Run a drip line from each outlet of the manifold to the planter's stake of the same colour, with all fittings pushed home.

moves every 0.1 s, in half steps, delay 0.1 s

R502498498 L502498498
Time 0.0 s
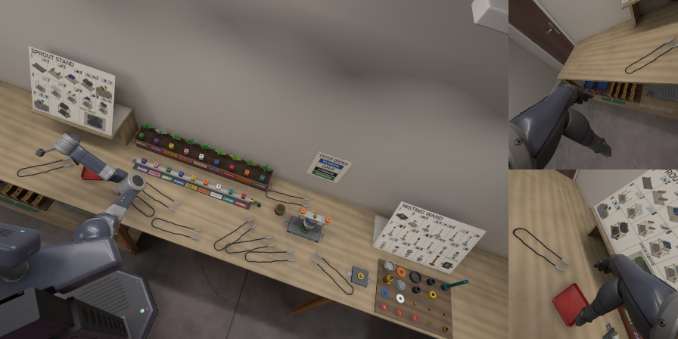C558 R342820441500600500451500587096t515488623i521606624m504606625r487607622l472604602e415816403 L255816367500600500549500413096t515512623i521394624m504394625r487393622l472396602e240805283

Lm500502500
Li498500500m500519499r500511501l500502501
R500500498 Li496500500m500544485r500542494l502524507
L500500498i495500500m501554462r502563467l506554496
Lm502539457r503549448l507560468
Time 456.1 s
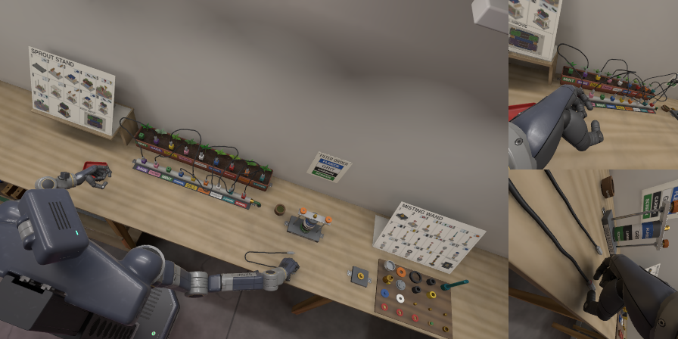C558 R605868330556581483529500596012t517528606i517566608m506544574r490541566l479539560e496827304 L390818408584553489487500401012t518472606i517433608m506457574r490460566l478461560e359837327

Ri500495500
Ri500495500
Rt500501500i500495500
R498502498t500502500i500495500
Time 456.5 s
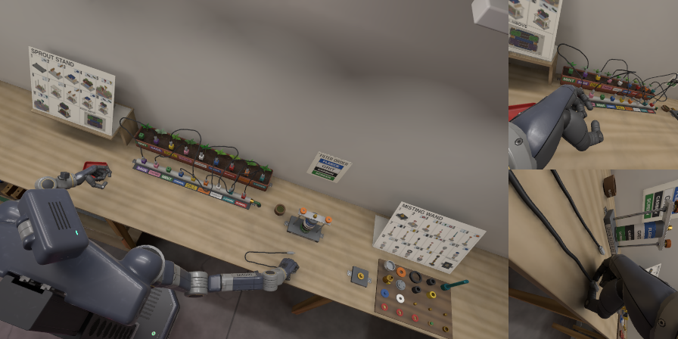C558 R606869330557581483529500596004t517533606i518560608m506544574r490541566l479539560e496827304 L390818408584553489487500401012t518472606i517433608m506457574r490460566l478461560e359837327

Rt500501499i500498499
Rt501507496i501492496m500500498r500500497l500500498
Rt502513493i503487492m500500497l501500497
Rt502515492i503485491m500500497r500500497
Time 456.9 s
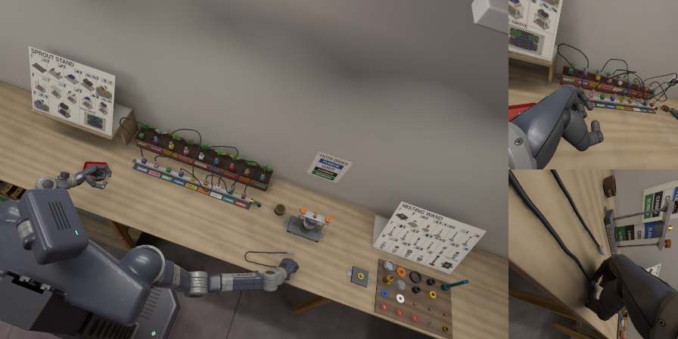C558 R606869330557581483529500596002t518534606i519559607m506544572r490540564l479539558e496827304 L390818408584553489487500401012t518472606i517433608m506457574r490460566l478461560e359837327

Rt502516492i503484491m500500497r500500497l501501497
Rt502517491i502483490m500500497r500500497
R498496498t503522487i504479486m500500497r500500497l500500498
R498486498t503523485i504478484m500500497r500500497l500500498
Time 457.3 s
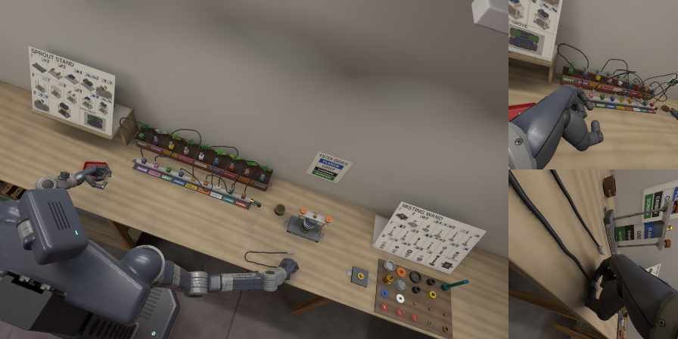C558 R606869330557581483529500596002t518534606i519558608m506544569r490540561l479540555e496827304 L390818408584553489487500401012t518472606i517433608m506457574r490460566l478461560e359837327

R494462501m500500497l500500498e497502491
R487436506502500500500t502519488i504481487m500500497r500501497l500501498
R474420512509500508500t502515492i503485491m500500497l500501498
R460416519515498517500t501512494i502487493m500500497r500501497l500501498
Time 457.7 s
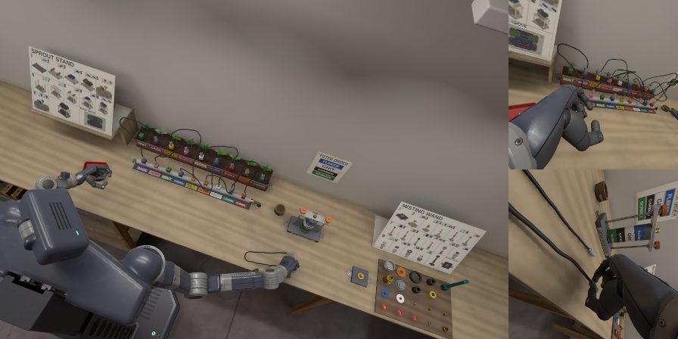C558 R604860331556581484529499596002t518534606i518558608m506544565r490541558l479541552e495827303 L390818408584553489487500401012t518472606i517433608m506457574r490460566l478461560e359837327

R449424525523496529500t501514492i503485491m500501498r500501498
R440434530532496538500t502517490i504483489l500501499
R433442535533498540500t502519488i504481487r499502500
R426450540533500542500t503521487i504479485
